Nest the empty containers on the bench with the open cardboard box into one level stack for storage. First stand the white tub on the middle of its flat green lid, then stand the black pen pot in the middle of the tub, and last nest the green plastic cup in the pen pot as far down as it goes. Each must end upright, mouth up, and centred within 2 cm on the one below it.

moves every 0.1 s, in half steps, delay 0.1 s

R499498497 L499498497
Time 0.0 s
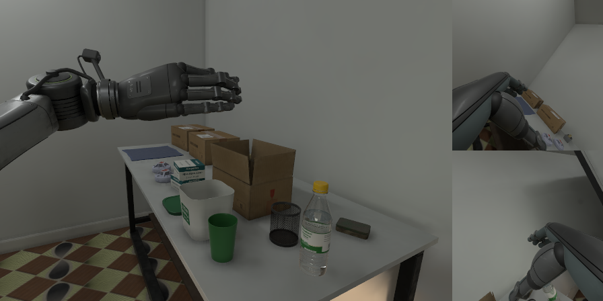C513 R490502379564527572575458449114t518487647i525624648m505625649r485625645l467623622e423524273 L286528502594517530525529407114t518513647i525376648m505376649r485375645l467377622e223522380

Rt500498500i500503499m500501500
Rt500490496i500512494m500507496r500503498l500501499
Rt499480490i500520488m500512492r500512493l499507496
Rt502474483i500524482m500522485r500523485l498516488
Rt501479483i500520481m500521484r500524482l498521483 L501498498
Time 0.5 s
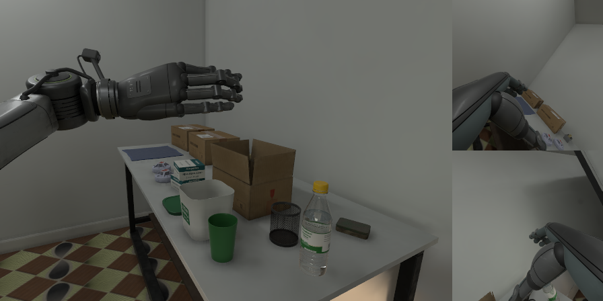C513 R490501379564527572575458449114t517474641i525638642m505633644r485632641l467624621e423524273 L286528502594517530525529407114t518513647i525376648m505376649r485375645l467377622e223522380

Rt502487488m500514488r500515487l498520482
R501500498t498495494m500509491r500507493
Rt499498497i500502498m500505495r500505495
Rt499500499m500501499r500501499
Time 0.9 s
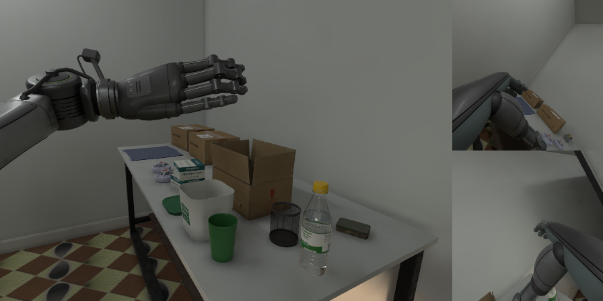C513 R490502379564527572575458449114t518457626i525654626m505652628r485652625l464646602e423524273 L286528502594517530525529407114t518513647i525376648m505376649r485375645l467377622e223522380

R499508506496496503500m500500501
R496520516490490506500t500505504i500497502m500497502
R496538531481482511500t500502501i500498502m500499501
R495552542475474514500t500504503i500498502m500498501
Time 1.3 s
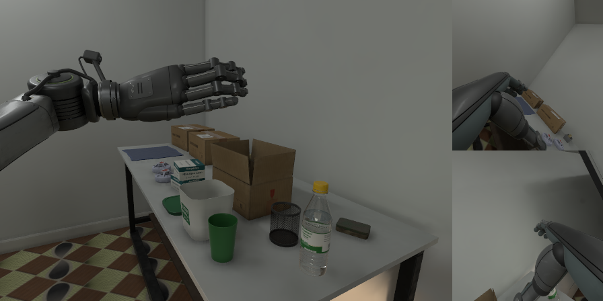C513 R490503381561530573577458452114t518459627i525653626m505652628r485653624l464647601e423524273 L286528502594517530525529407114t518513647i525376648m505376649r485375645l467377622e223522380

R493562550470470516500t500509506i500495503m500496502
R493566555467466517500t500500499i500500501m500501500
R492568556466466519500t500498498m500501500
R492568556466466519500
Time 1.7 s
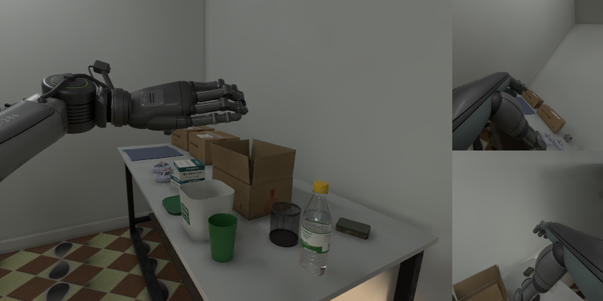C513 R488514389547546576586459472114t518463630i525650629m505651630r485653624l464647601e427522273 L286528502594517530525529407114t518513647i525376648m505376649r485375645l467377622e223522380

R492570556466466519500
R491570558466466519500
R493570559466466519500
R492568561466466519500
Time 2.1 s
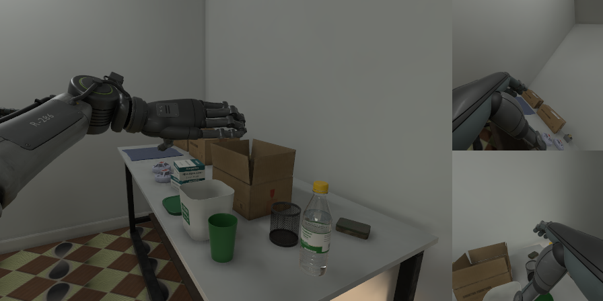C513 R486527399526565572594465497114t518460628i525652628m505652629r485653624l464647601e437520277 L286528502594517530525529407114t518513647i525376648m505376649r485375645l467377622e223522380

R492570561466466519500
R492570561466466519500
R492570561466466519500
R492570561466466519500
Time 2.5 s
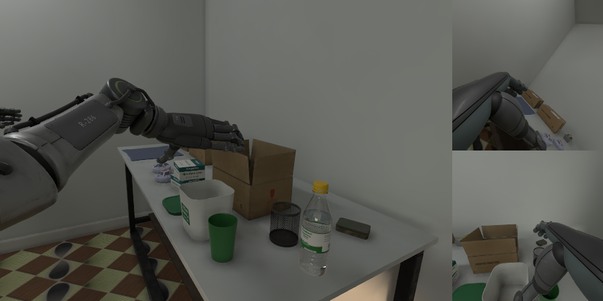C513 R484537407509577563595475517114t518460628i525652628m505652629r485653624l464647601e443519283 L286528502594517530525529407114t518513647i525376648m505376649r485375645l467377622e223522380

R492566561466466519500
R494562557469468518500
R495554551472472515500
R494548544476476513500
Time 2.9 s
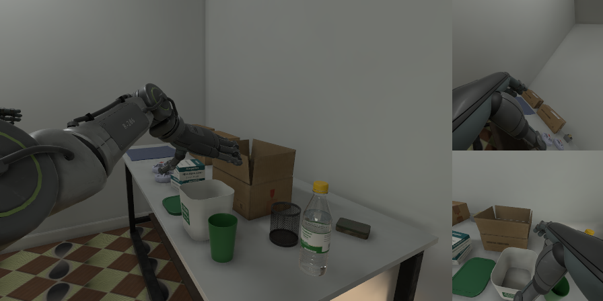C513 R482549416491587549592489537114t518460628i525652628m505652629r485653624l464647601e449519293 L286528502594517530525529407114t518513647i525376648m505376649r485375645l467377622e223522380

R494540535481482511500
R495532529485484508500
R495522520488490505500
R496510512494494504500
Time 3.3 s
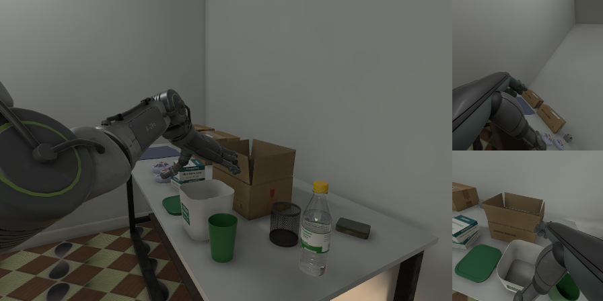C513 R481555421482590538588498547114t518460628i525652628m505652629r485653624l464647601e452519303 L286528502594517530525529407114t518513647i525376648m505376649r485375645l467377622e223522380

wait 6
R501498498
hold
hold
R516504504t500502502i500497502m500498502r500498502
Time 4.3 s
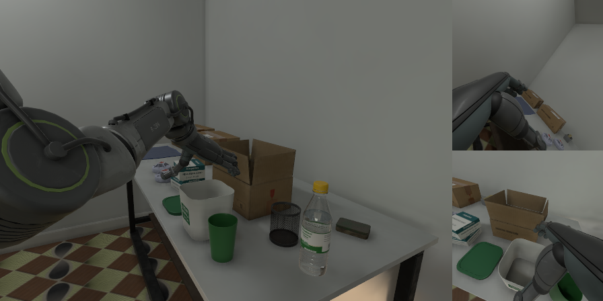C513 R481556422480591536588500548114t518460628i525652628m505652629r485653624l464647601e453519305 L286528502594517530525529407114t518513647i525376648m505376649r485375645l467377622e223522380

R531512509t500503502m500499500l501499502
R533530510t500501501m500499501r500499501l500501500
R526546506t500501500r500499501l500499502
R513554502498500499500l500499501
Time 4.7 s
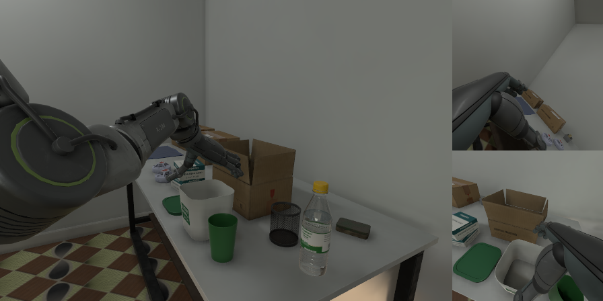C513 R484558424480591536588500548114t518462629i525649630m505650630r485651626l464647602e454518307 L286528502594517530525529407114t518513647i525376648m505376649r485375645l467377622e223522380

R503550499m500499501
R499538497
R499530497
R499518497
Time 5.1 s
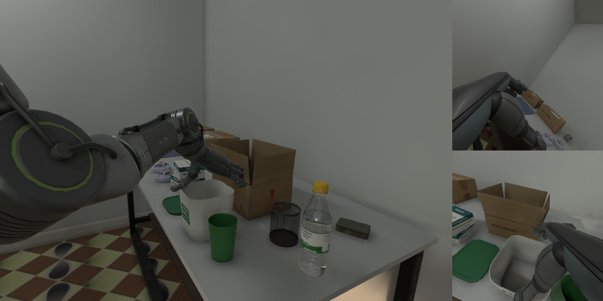C513 R486566424480591536587501548114t518462629i525649630m505650631r485650627l464646603e452520308 L286528502594517530525529407114t518513647i525376648m505376649r485375645l467377622e223522380

hold
hold
hold
hold
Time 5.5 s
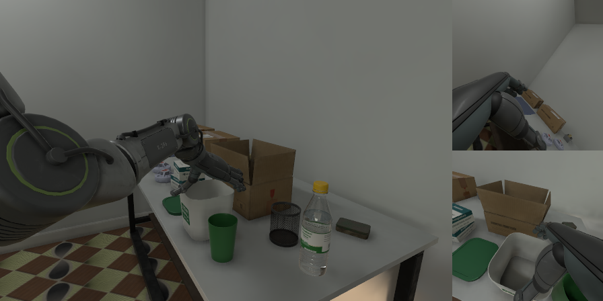C513 R486569424480591535588500548114t518463629i525649630m505650631r485650627l464646603e450521308 L286528502594517530525529407114t518513647i525376648m505376649r485375645l467377622e223522380

Rt500501503i500497503m500497503r500497503l501499502
Rt500505506i500493506m500493506r500493506l502496505
Rt500509507i500490508m500490508r500490508l502493508
Rt500511508i500489509m500489509r500489509l502491509
Rt500509506i500489508m500489508r500489508l501490509
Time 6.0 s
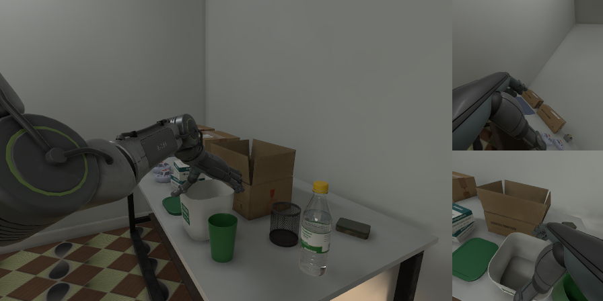C513 R486569424480591535588500548114t518467634i525643636m505643637r485644632l466642607e450521308 L286528502594517530525529407114t518513647i525376648m505376649r485375645l467377622e223522380

Ri500489508m500489508r500489508l500490508
Rt500503502i500488507m500488507r500488507l500490508
Rt500496499i500498500m500492503r500494504l500492506
Rt500495497i500498500m500502498l500496503
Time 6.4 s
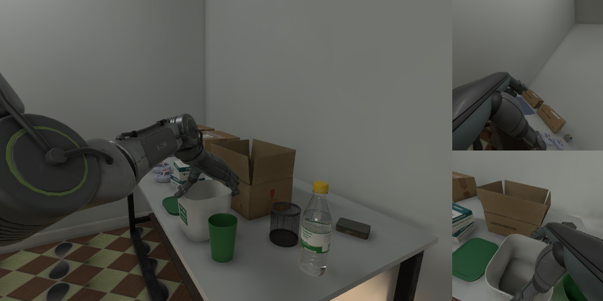C513 R486568424480591536588500548114t518475640i525632645m505631647r485631642l467629618e450521308 L286528502594517530525529407114t518513647i525376648m505376649r485375645l467377622e223522380

Rt501502500i500499499m500503497r500499500
Rt500506502i500493503m500498500r500497501
Rt500512504i500490504m500493503l500497502
R501486498l500496502
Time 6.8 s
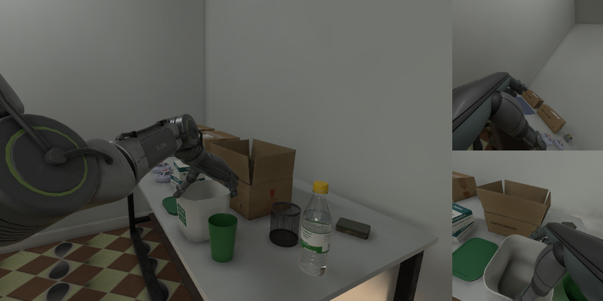C513 R486569424480591536588500548114t518474640i525629645m505629646r485627644l467625621e450521308 L286528502594517530525529407114t518513647i525376648m505376649r485375645l467377622e223522380

R501464498i499491504r500497501
R493442514i499490504m500495501r500496501
R479424539
R462428573t498506501
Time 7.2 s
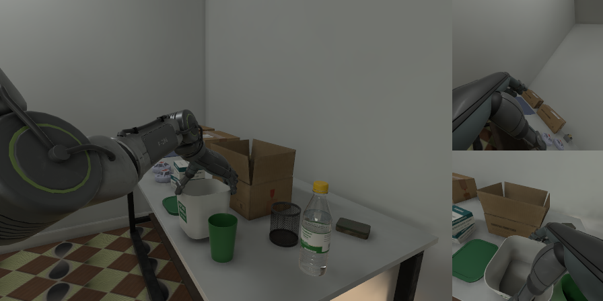C513 R486565424480591536588500548114t519477641i525629646m504628648r485627644l467621623e452520308 L286528502594517530525529407114t518513647i525376648m505376649r485375645l467377622e223522380

R445446602
R435470622
R431488631502500501500
R430496628
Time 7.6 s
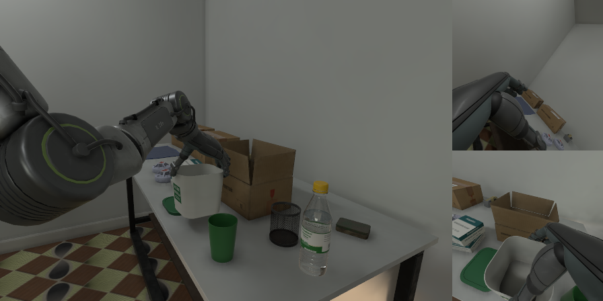C513 R478556440480591536588500548114t519477640i525629647m504627648r485626644l467621623e446522327 L286528502594517530525529407114t518513647i525376648m505376649r485375645l467377622e223522380

R434500619
R441502605
R450506591
R461512570
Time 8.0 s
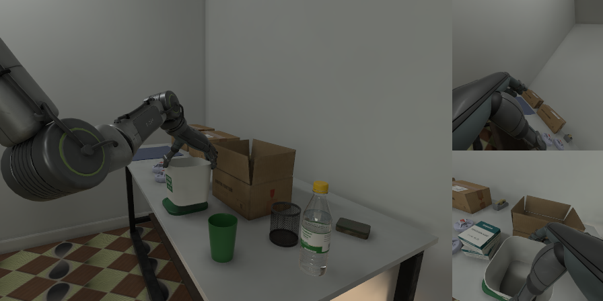C513 R469557456480591536588500548114t519477640i525629647m504627648r485627644l467621623e439524340 L286528502594517530525529407114t518513647i525376648m505376649r485375645l467377622e223522380

R474520547
R485520526
R493514510t497506502r501496501
hold
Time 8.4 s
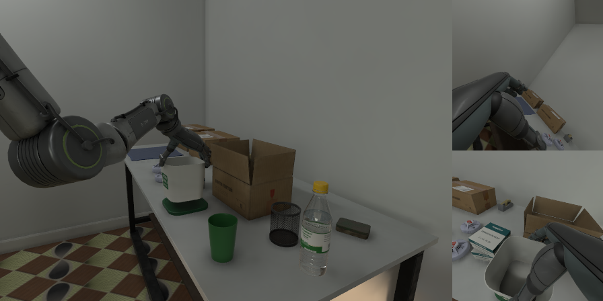C513 R464560466480591536588500548114t519477640i525629647m504627648r485627644l467621623e433523350 L286528502594517530525529407114t518513647i525376648m505376649r485375645l467377622e223522380

hold
Rt498507502i500492502m501497500
hold
hold
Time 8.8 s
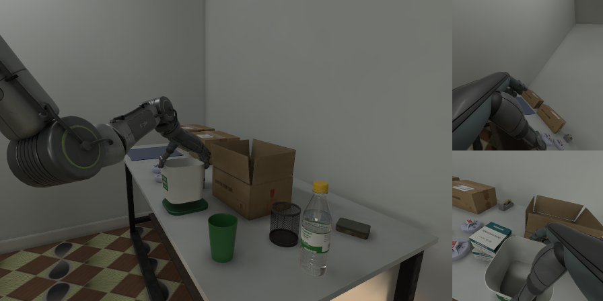C513 R464560466480591536588500548114t517476640i525628647m504627648r485626644l467621623e433524350 L286528502594517530525529407114t518513647i525376648m505376649r485375645l467377622e223522380

R503510499
R504522500
R505528498
R504526500t500507502
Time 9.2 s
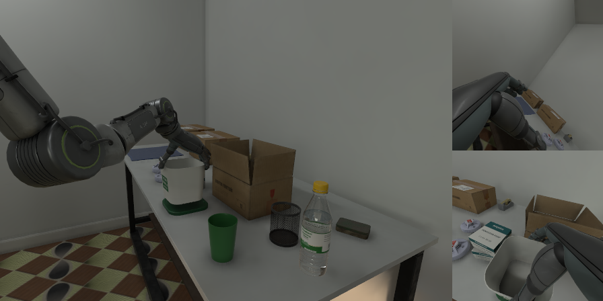C513 R464562467480591536588500548114t517476640i525628646m505627647r485626644l467621623e433524350 L286528502594517530525529407114t518513647i525376648m505376649r485375645l467377622e223522380

R503522499
R501516498
hold
hold
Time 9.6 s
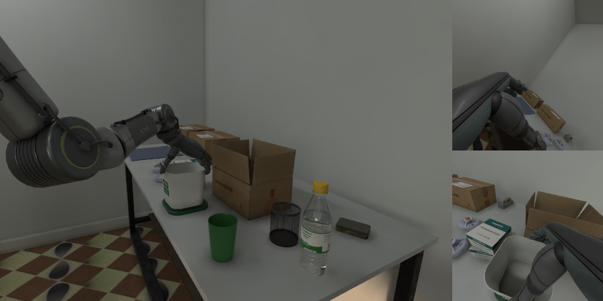C513 R465566467480591537588500548114t518476640i525628646m505627647r485626644l467621623e432524350 L286528502594517530525529407114t518513647i525376648m505376649r485375645l467377622e223522380

hold
R501504498
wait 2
Rt497506503i499494502m500497501
Rt498502501i500498501m500499500r500499500
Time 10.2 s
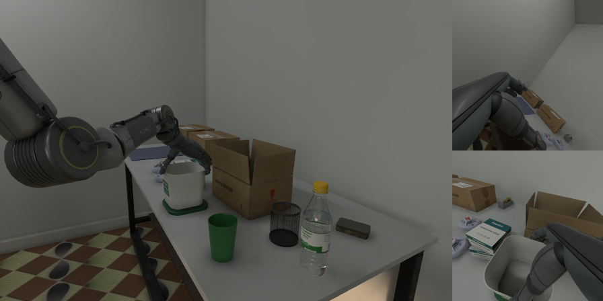C513 R465566467480591537588500548114t519476640i526628646m505627647r486626644l467621623e432524350 L286528502594517530525529407114t518513647i525376648m505376649r485375645l467377622e223522380

Rt500500499i500501500m500501500r500501500
Rt500499499l500501499
Rt500499499i500500499m500501499r500501499l500502499
Rt499499499i500500499m500501499r500501499
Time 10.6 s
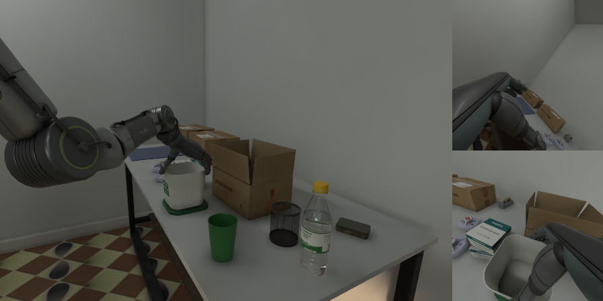C513 R465566467480591537588500548114t520475640i526631646m505629647r485628644l467621623e432524350 L286528502594517530525529407114t518513647i525376648m505376649r485375645l467377622e223522380

Rt499497498i500502498m500503498r500503498l500504498
Rt499494496i499508493m500509494r500508495l500510494
Rt496489494i499513490m500512492r500514490l500513490
Rt499491492i499514489m500511491r500510492l499516487
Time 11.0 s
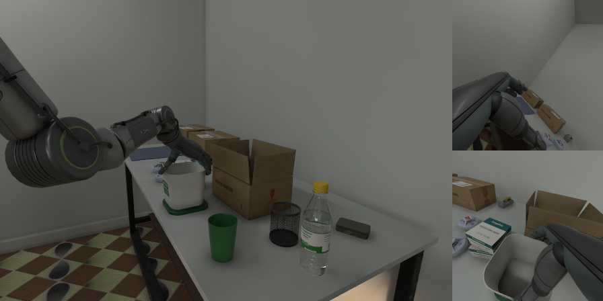C513 R465566467480591536588500548114t519471637i526633643m505632645r485631642l467626620e432524350 L286528502594517530525529407114t518513647i525376648m505376649r485375645l467377622e223522380

Rt500491491i500512491m500511491r500511491
Rt501497494m500509492r500509493l498510490
Rt501500498r500509493
Rt500502501r500505496
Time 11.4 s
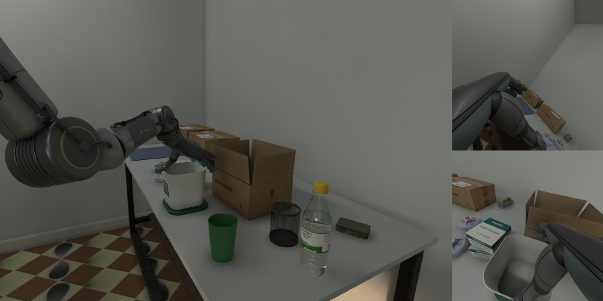C513 R465566467480591536588500548114t518459628i525648631m505647633r485645631l465642607e432524350 L286528502594517530525529407114t518513647i525376648m505376649r485375645l467377622e223522380

R499494497
R499468497t500501501
R502440492499498497500
R515424465495490493500
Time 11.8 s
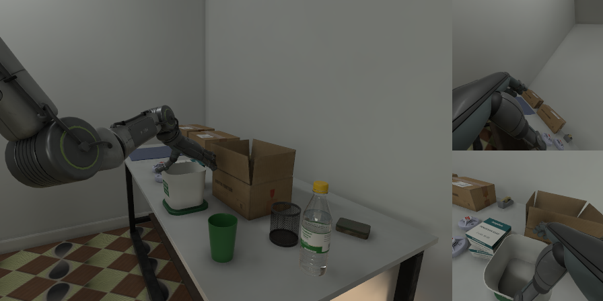C513 R465566467480591536588500548114t518461628i525649630m505649631r485650627l465644605e432524350 L286528502594517530525529407114t518513647i525376648m505376649r485375645l467377622e223522380

R532428431491482487500
R547450396487472482500
R555474376484468479500
R557494367483464476500
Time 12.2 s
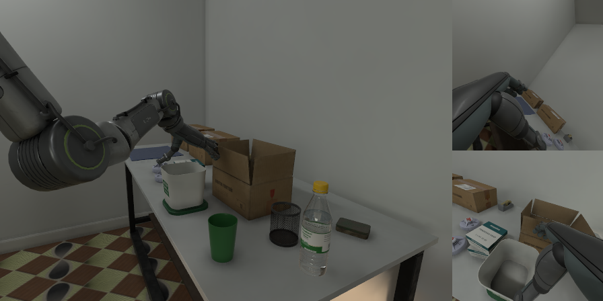C513 R468555459483593532584497554114t518462629i525649630m505649631r485650627l465644605e438523344 L286528502594516530525529407114t518513647i525376648m505376649r485375645l467377622e223522380

R559506364481464475500
R559514364482464473500
R559516364482464473500
R559518364481464475500
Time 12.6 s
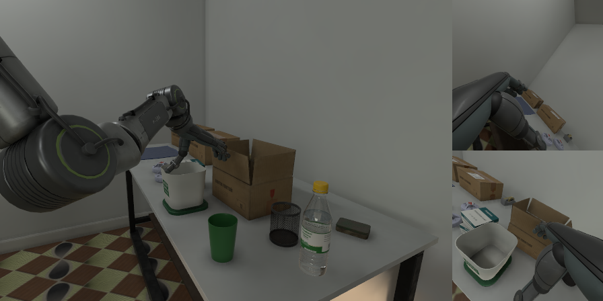C513 R478555438491597520572492569114t518462629i525649630m505649631r485650627l465644605e448522326 L286528502594517530525529407114t518513647i525376648m505376649r485375645l467377622e223522380

R559518364481464475500
R564518367481464475500
R570518372482464473500
R582518384482464473500
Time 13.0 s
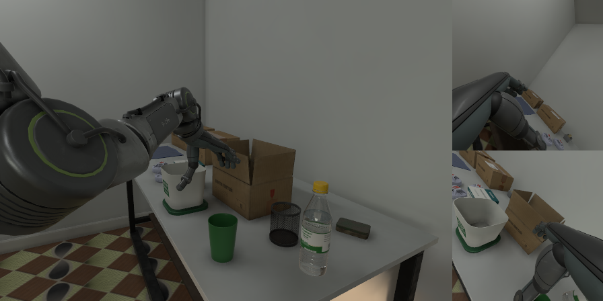C513 R487558417502599510556490582114t518462629i525649630m505649631r485650627l465644605e457516306 L286528502594517530525529407114t518513647i525376648m505376649r485375645l467377622e223522380

R595520402482462473500
R613520431482464473500
R626518462481464475500
R635516498485470477500
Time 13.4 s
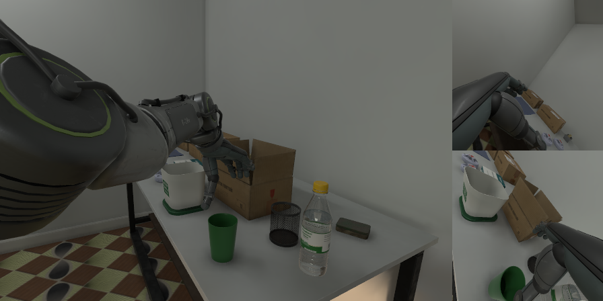C513 R502562401515599502537492593114t518462629i525649630m505649631r485650627l465645604e466506293 L286528502594517530525529407114t518513647i525376648m505376649r485375645l467377622e223522380

R635512525486474479500
R629510542489478481500
R617506547490482484500
R602504546493484487500 L496498498
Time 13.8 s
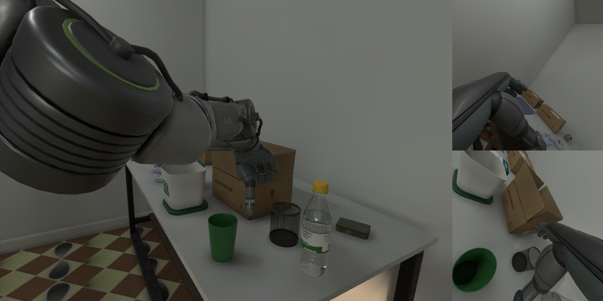C513 R523565402526597497521497598114t518462629i525649630m505649631r485650627l465645604e473501301 L286528502594517530525529407114t518513647i525376648m505376649r485375645l467377622e223522380

R589502542495486488500
R570502535496488491500
R556502528496492491500
R534500517
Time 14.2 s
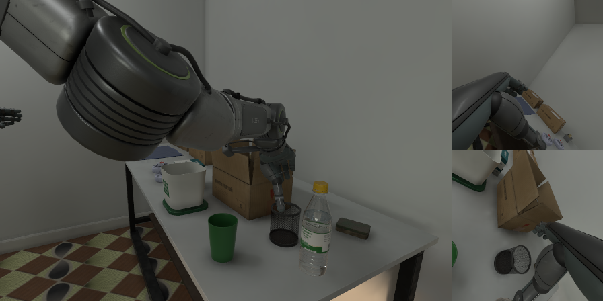C513 R540566410532595496513500599114t518462629i525649630m505649631r485650627l465645604e477498317 L286528502594517530525529407114t518513647i525376648m505376649r485375645l467377622e223522380

hold
hold
R500498500
hold
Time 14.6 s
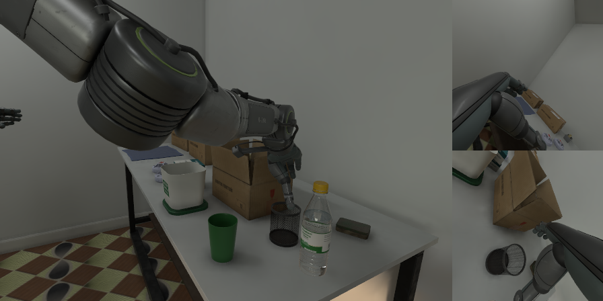C513 R543566411534594495511501599114t518462629i525649630m505649631r485650627l465645604e478498320 L286528502594517530525529407114t518513647i525376648m505376649r485375645l467377622e223522380

hold
hold
Rt500502503i498497504m499492503r500498501
Rt501509509i496489510m499460506r499476508l500494506
Rt501516513i494481514m501419486r500424499l504452522
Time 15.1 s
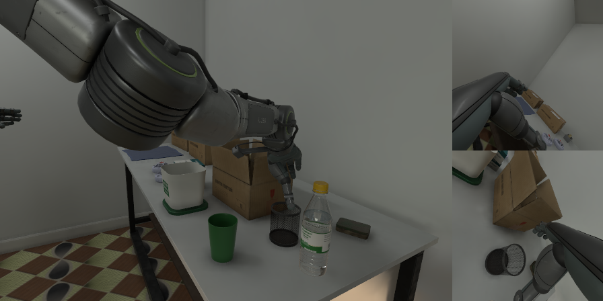C513 R543566412534594495511501599114t518462630i525649631m505648631r485650627l465645604e477498320 L286528502594517530525529407114t518513647i525376648m505376649r485375645l467377622e223522380

Rt499521514i495480513m502418465r502408470l508412502
Rt501517510i497484509m502445457r503427445l510412463
Rt502510505r503469453l507451447
Rt500504502m501495488l502488462
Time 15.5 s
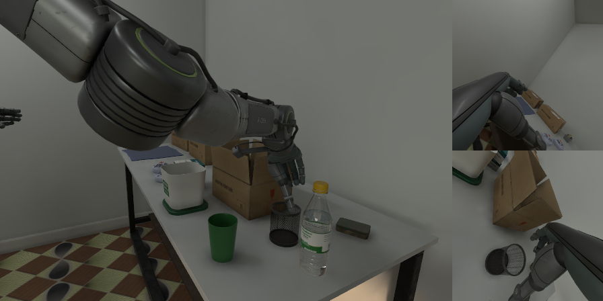C513 R543566412534594495511501599093t518483645i519628646m506559604r487556603l472558610e477498320 L286528502594517530525529407114t518513647i525376648m505376649r485375645l467377622e223522380

Rm501498493l500500487
R498500499t499502501i500498501r500499498l501500495
R497516501t499505501i499495501l501500498
R496534503502498501500t500508501
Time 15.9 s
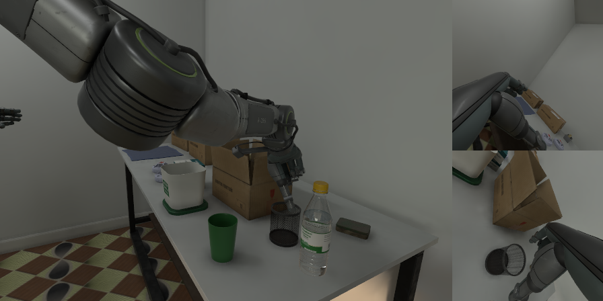C513 R543566412534594495511501599083t518487647i519622648m507552589r488548580l474547572e477498320 L286528502594517530525529407114t518513647i525376648m505376649r485375645l467377622e223522380

R494544504t500506501i500495500
R495546506i500496500
R496538504i500496500
R496530503
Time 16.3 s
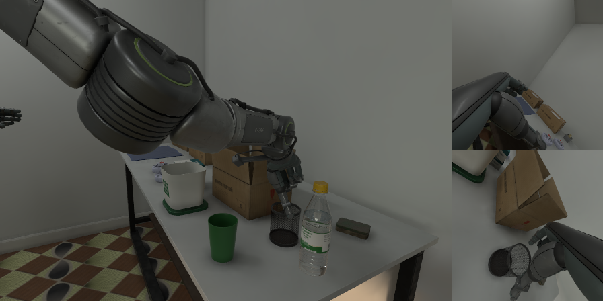C513 R543572412534594496511500599072t518494648i518615649m508552588r488547579l475547571e476500323 L286528502594517530525529407114t518513647i525376648m505376649r485375645l467377622e223522380

R496518500
hold
Rt500500499
Rt500503500
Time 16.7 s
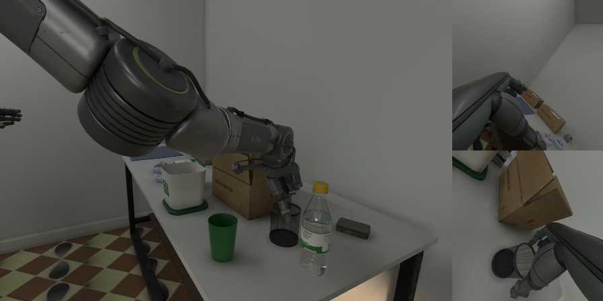C513 R543576413534594496511500599070t518495648i518613649m508552588r488547579l475547571e474501325 L286528502594517530525529407114t518513647i525376648m505376649r485375645l467377622e223522380

Rt500504500
Rt500502500i500497500
Rt500506501i500492501m500500497r500501497l500500498
Rt500501500i500500499m500499500r500501500l501500500
Ri500503500m500500501l500500501
R496494498l500500501
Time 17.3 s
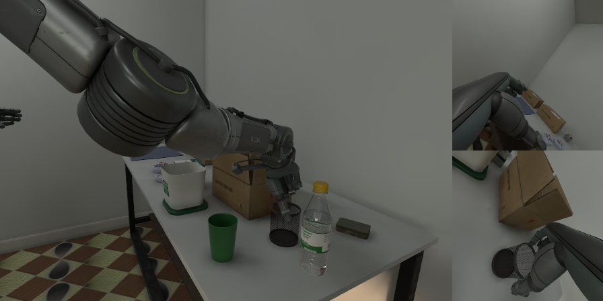C513 R543576413534594496511500599063t518500649i518609649m508552587r488548578l475547570e474501325 L286528502594517530525529407114t518513647i525376648m505376649r485375645l467377622e223522380

hold
hold
R498496499
hold
